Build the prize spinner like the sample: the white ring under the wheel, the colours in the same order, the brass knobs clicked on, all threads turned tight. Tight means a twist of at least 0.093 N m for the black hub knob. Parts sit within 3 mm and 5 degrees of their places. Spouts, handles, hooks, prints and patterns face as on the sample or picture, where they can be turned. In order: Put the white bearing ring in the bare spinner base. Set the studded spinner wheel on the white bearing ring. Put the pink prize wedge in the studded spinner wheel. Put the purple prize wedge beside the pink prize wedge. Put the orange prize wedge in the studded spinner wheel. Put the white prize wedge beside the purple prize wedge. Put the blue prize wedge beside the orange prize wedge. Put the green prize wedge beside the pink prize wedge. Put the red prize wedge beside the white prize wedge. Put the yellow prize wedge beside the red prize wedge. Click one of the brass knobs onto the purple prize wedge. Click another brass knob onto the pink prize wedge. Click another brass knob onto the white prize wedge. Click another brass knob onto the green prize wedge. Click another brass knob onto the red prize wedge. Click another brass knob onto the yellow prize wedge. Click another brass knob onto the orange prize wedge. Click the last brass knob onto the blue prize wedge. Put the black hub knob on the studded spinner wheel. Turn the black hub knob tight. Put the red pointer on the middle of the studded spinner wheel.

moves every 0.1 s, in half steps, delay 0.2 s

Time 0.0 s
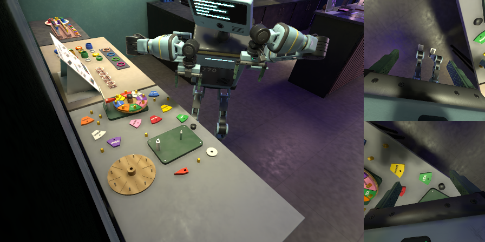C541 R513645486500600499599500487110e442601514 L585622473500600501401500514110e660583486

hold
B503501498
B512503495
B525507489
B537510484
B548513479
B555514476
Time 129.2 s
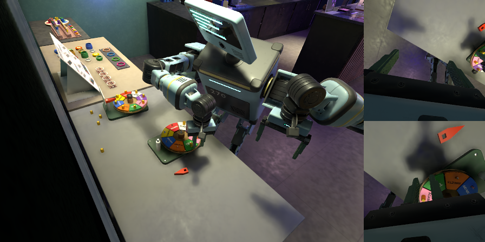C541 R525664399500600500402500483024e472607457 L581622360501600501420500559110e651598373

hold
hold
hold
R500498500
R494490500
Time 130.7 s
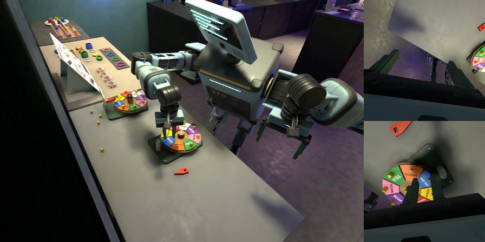C541 R487658405501600499402500479027e454607476 L581622359501600501420500560110e651598373

R396492534e469498555
R397492536500498500500e473496556
R396496538502496501500
R400490539
R400492544499496502500
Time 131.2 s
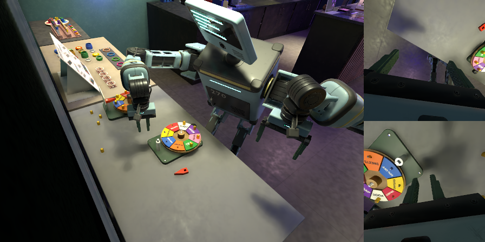C541 R458656415501600500403501475027e446607491 L581623359501600501420500560110e651598373

R401494546
R403494549500496500500
R404494556
R408494557502498501500
R407492559501496503500e493496542
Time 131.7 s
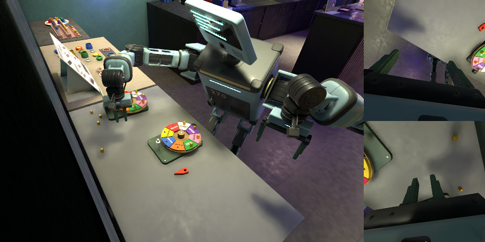C541 R431654428501600500404501472027e441609505 L581622359501600501420500560110e651598373

R407492559499496502500
R409492560500496500500
R412496563
R415500567500498500500
R420508571499496502500
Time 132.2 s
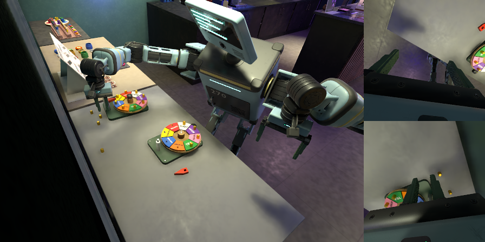C541 R407652445500600500405501469027e439610514 L581622359501600501420500560110e651598373

R424524572
R427538571
R431550570500498500500
R437556566500496500500
R451566550
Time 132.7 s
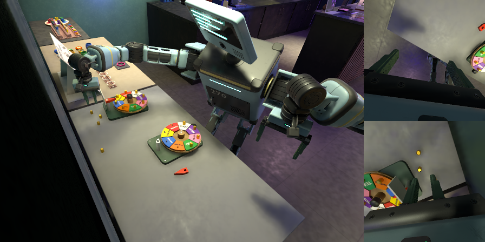C541 R386660464500600500406500467027e438614521 L581622359501600501420500560110e651598373

R469572531501498503500
R486558514
R496538505e500506504
R500518500
hold
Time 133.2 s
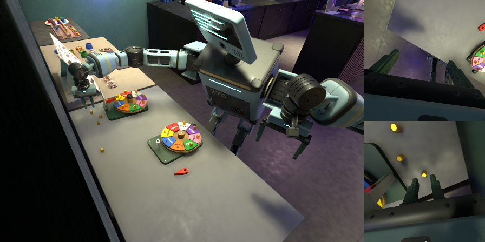C541 R379676472500600500406500465027e438619522 L581622359501600501420500560110e651598373

hold
hold
R500506500
R500514500
R500524500
R501530498
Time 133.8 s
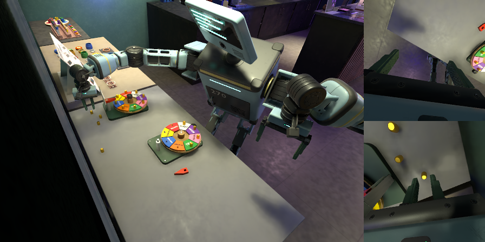C541 R379677472499600500406500465027e438620522 L581622359501600501420500560110e651598373

R501526498
R500518500501502498480
R500510500
R501504498498500499500
hold
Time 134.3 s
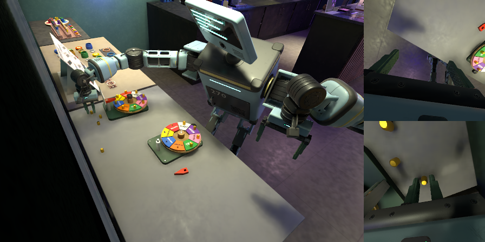C541 R379683472500600501406501466014e438622521 L581622359501600501420500560110e651598373

R500502500
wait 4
R500488500
R500470500
R500440500
R506420496
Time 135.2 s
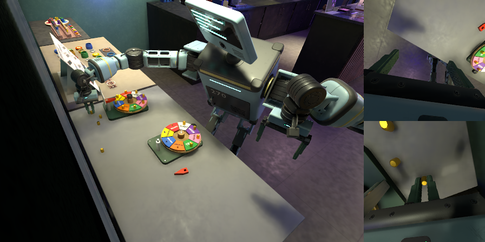C541 R379682472500600500406500466014e438621522 L581622359501600501420500560110e651598373

R523422472
R546442447
R561470427
R572490416
R576500415
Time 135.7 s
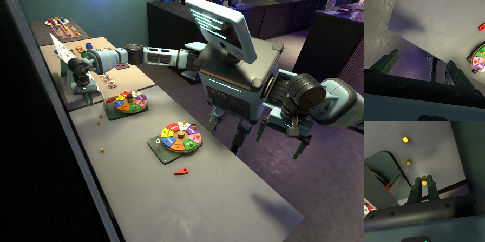C541 R386664464500600500406500466014e438615520 L581622360501600501420500560110e651598373

R579502421e502494471
R585502427e503488475
R591500434e503494474
R595500441e503498475
R599500447
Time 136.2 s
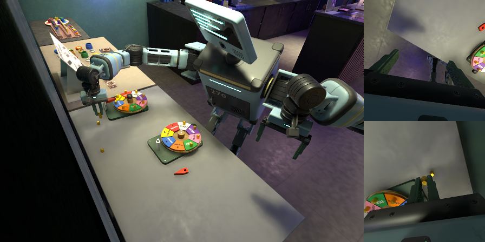C541 R407664443500600500406500466014e439613513 L581623359501600501420500560110e651598373

R604502456
R607502465
R609500477
R610500486
R610500496e502492490
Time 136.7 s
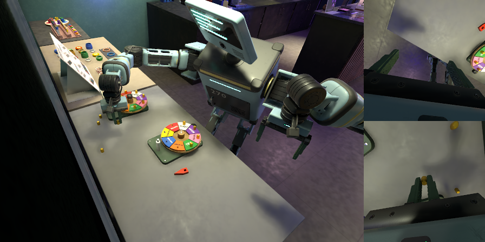C541 R435664430500600499406500466014e440613508 L581622359501600501420500560110e651598373

R611502505e502490488
R610500515e505492487
R612500520e505490487
R609500528
R604502535
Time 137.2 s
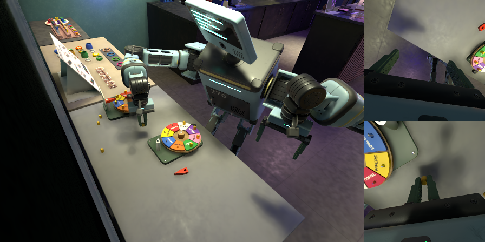C541 R465664431500600499406499466014e441611505 L581622359501600501420500560110e651598373

R596506534
R584514532
R560518522
R533516514
R514510507
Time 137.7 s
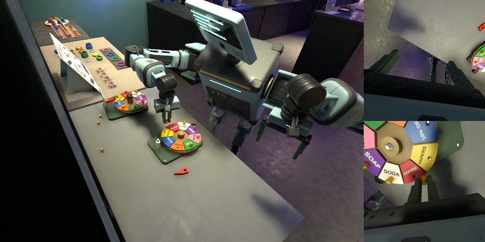C541 R491666439500600499406499466014e442611499 L581622359501600501420500560110e651598373

R504504501
hold
hold
R500504500
R500510500
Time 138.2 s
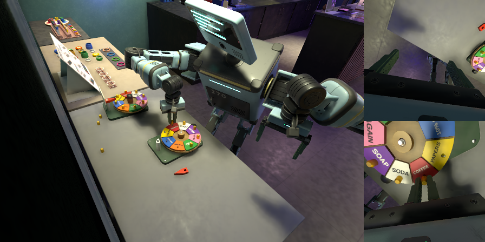C541 R494668441500600499406500466014e442611499 L581622359501600501420500560110e651598373

R500514500502498501500
R501516498
R501516498499500502500
R500518500
R500520500
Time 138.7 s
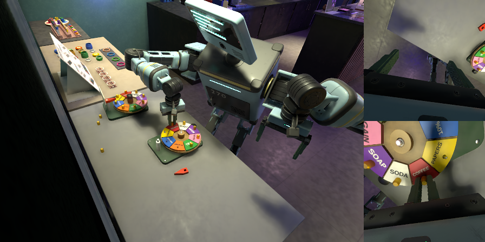C541 R494672440499600500406499465014e442613498 L581622359501600501420500560110e651598373

R500524500e501508498
R501530498e498508499
R501534498
R501536498
hold
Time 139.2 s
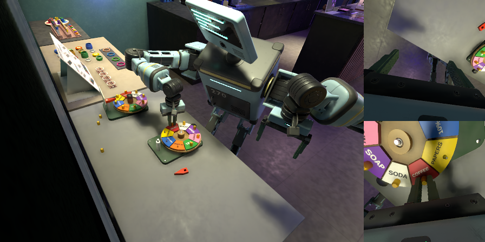C541 R494672441499600499406499465014e442613498 L582622360501600501420500560110e651598373

hold
R501524498
R501512498
R501500498
R501490498
R501488498
hold
